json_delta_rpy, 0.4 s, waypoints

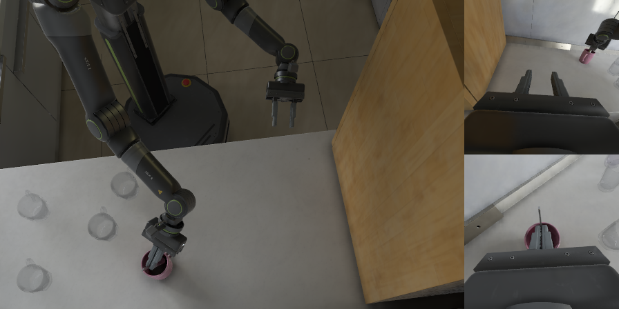R 544 -553 108, 6 -79 -61, -100 -8 0, 2. L 589 -1 162, 54 -81 -23, -81 -57 9, 40. Camera 868 -528 1359, -26 27 -93, 78 62 -4

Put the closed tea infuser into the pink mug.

{"right": {"position": {"x": 0.3, "y": 0.3, "z": -14.8}, "rotation": {"roll": 0.2, "pitch": -0.4, "yaw": 0.6}, "grip": 0.00}, "left": {"position": {"x": 0.0, "y": -0.8, "z": -0.6}, "rotation": {"roll": 0.2, "pitch": -0.2, "yaw": -0.2}}}
